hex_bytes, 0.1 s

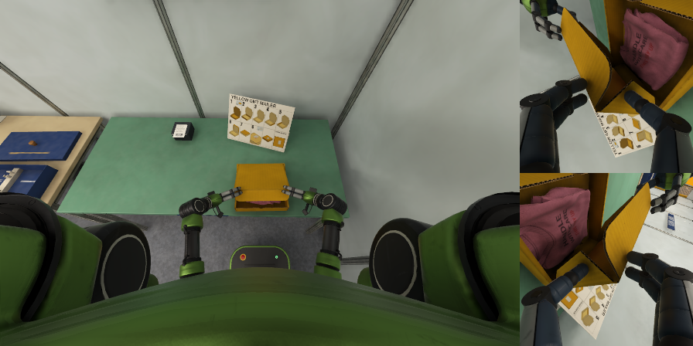R 138 798 328, -84 32 44, -45 -86 -25, 49, tips 0 -32 144, 12 34 146, -12 32 146. L -117 798 320, 81 32 50, -47 85 22, 48, tips 0 32 144, 12 -33 146, -12 -33 146. Base. Head 0 62. Camera 993, 0 88 47, 100 0 0

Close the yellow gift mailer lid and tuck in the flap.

83D7C380E7FF7FC7BA9BA80080080080080080080080080083D83B80F7FF7FD8479BB800800800800800800800800800800800800800800
